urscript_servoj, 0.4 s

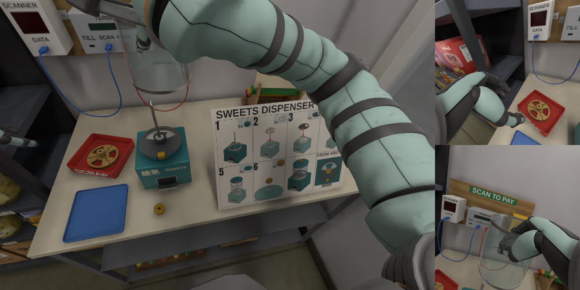R joints 91 41 -42 121 84 -131 151, 505 -23 425, 49 40 -77, 86 -36 36, 0, tips 14 34 103, 17 45 105, 5 43 103. L joints 54 73 -29 132 85 -111 155, 500 240 279, 40 -41 -82, -70 -71 1, 46, tips 13 -10 105, 18 -68 105, 3 -69 105. Torso joints 245. Base. Head -19 42. Camera 137 -26 568, 61 -24 -75, -32 -95 4
servoj([1.5830, 0.7223, -0.7411, 2.1103, 1.4657, -2.2812, 2.6426]) # right
rq_move(255) # right
set_thumb([0.014, 0.034, 0.103]) # right
set_index([0.017, 0.045, 0.105]) # right
set_middle([0.005, 0.043, 0.103]) # right
servoj([0.9508, 1.2684, -0.5065, 2.3053, 1.4750, -1.9454, 2.6966]) # left
rq_move(109) # left
set_thumb([0.013, -0.010, 0.105]) # left
set_index([0.018, -0.068, 0.105]) # left
set_middle([0.003, -0.069, 0.105]) # left
set_torso([0.245])
set_base([0.000, 0.000, 0.0000])
set_head([-0.3319, 0.7328])

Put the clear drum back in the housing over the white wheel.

servoj([1.5831, 0.6124, -0.8082, 2.1170, 1.4224, -2.3251, 2.7255]) # right
set_thumb([0.014, 0.063, 0.086]) # right
set_index([0.014, 0.020, 0.090]) # right
set_middle([0.004, 0.033, 0.097]) # right
servoj([0.9506, 1.2691, -0.5052, 2.3058, 1.4757, -1.9442, 2.6960]) # left
set_head([-0.3291, 0.7330])
